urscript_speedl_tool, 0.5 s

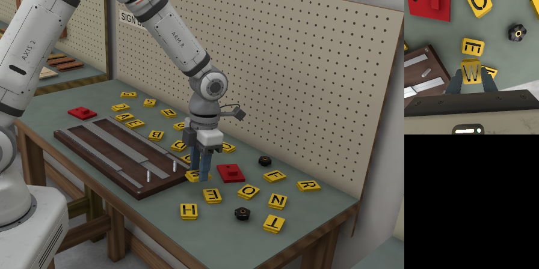R 24 572 982, -4 100 -3, 46 -1 -89, 37. Base. Camera 651, 2 43 90, 100 -6 0

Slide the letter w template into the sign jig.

speedl(in_tool([-0.031, -0.266, 0.018, -0.02, -0.07, -0.41]), a=5)
rq_move(187)
set_base([0.000, 0.000, 0.000])
